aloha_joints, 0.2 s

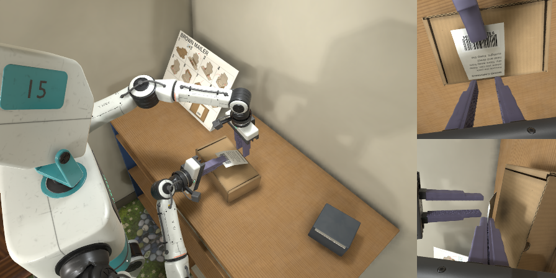R joints 30 7 -61 116 -29 -77 -35, 533 43 131, 95 20 -26, -26 0 -97, 0. L joints 103 2 -103 45 102 -84 44, 626 47 133, 14 1 -99, -4 100 0, 32. Torso joints 366. Base. Camera 180 -496 979, 32 58 -75, 87 -49 0
[1.792, 0.034, -1.802, 0.793, 1.785, -1.470, 0.776, 0.25, 0.519, 0.123, -1.057, 2.031, -0.501, -1.337, -0.612, 0.00, 0.366, 0.000, 0.000, 0.000]

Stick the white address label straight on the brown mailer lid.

[1.790, 0.034, -1.803, 0.793, 1.784, -1.469, 0.776, 0.25, 0.495, 0.132, -1.062, 2.024, -0.497, -1.331, -0.601, 0.00, 0.366, 0.000, 0.000, 0.000]
